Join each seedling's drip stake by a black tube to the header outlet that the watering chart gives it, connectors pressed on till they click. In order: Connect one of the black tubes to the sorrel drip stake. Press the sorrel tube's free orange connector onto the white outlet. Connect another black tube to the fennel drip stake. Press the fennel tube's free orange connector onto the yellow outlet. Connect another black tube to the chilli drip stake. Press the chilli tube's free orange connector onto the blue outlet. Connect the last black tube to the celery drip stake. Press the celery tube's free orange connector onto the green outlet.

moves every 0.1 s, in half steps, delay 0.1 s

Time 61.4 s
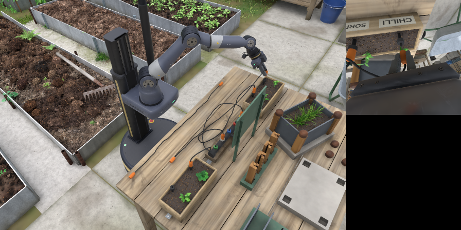C549 R630767558552582474545500590017e517700566

hold
hold
hold
hold
hold
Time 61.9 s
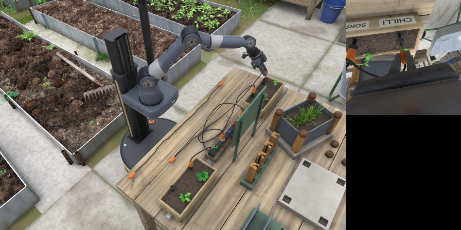C549 R630767558552582474545500590017e517700566

R498508499
R499518497
R499520497
R498514499
R498510499
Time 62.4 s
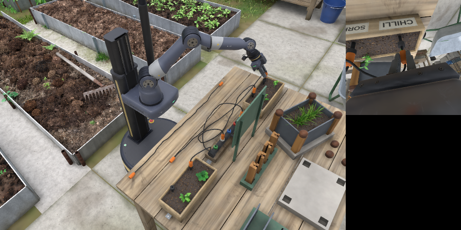C549 R630770557552582474545500590017e518701566

R498510499
R496512498
R496518498501500503500
R496526498502500505500
R496538498503500508500
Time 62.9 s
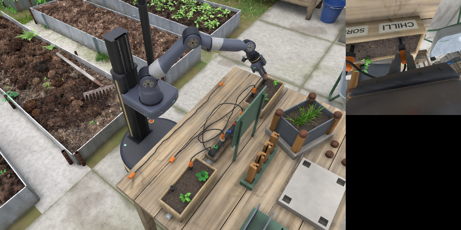C549 R630773557552582475544500590017e519702566

R497546496502500510500
R497552496502500510500
R496548495502500510500
R497546496
R496528498502500505500
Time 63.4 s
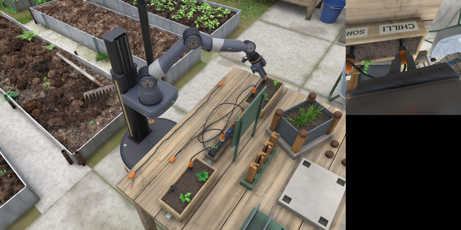C549 R630774557551582474544500590017e520703566

R496508500501500498500
R496498500
R496492500
hold
hold
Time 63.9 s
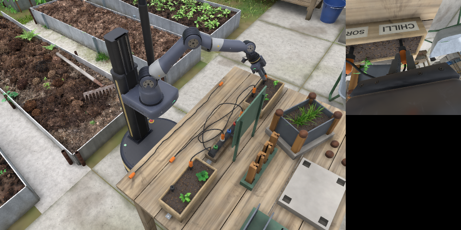C549 R630774557552582475544500590017e519702566

R496496500
hold
hold
hold
R496496500500500500519
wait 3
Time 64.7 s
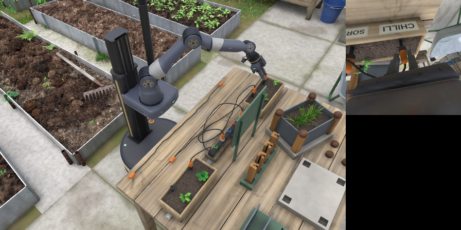C549 R630774557552582475544500590029e519701566

hold
R498500499
R492492503
R476470508
R456446511496500500500
